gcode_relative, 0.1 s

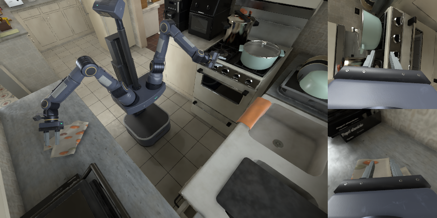R 198 -726 936, 63 -52 -58, -63 -77 0, 46. L 513 478 1005, 47 80 -38, 0 -43 -90, 42. Camera 938 -495 1665, -49 40 -77, 69 72 -6

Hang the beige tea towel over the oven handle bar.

T1 G91 G1 X7.0 Y-7.4 Z-9.3 A0.1 B-0.2 C0.3 S45.7
T2 G91 G1 X-0.1 Y-0.3 Z0.1
